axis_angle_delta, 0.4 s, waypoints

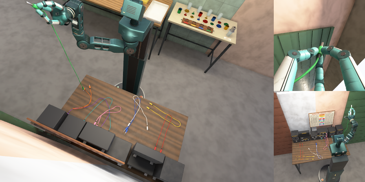R 462 -289 951, 76 -15 64, -64 -38 67, 8, tips 0 -11 151, 11 7 152, -10 6 151. Base. Camera 870 305 1374, -47 -10 -88, -39 91 11

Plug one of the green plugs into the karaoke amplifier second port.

position: 0.0 0.0 0.0; gripper: 1.4; thumb: 0.0 2.0 -1.2; index: -2.9 -1.4 -2.1; middle: 2.6 -1.5 -2.0
base: 0.0 0.0 0.0
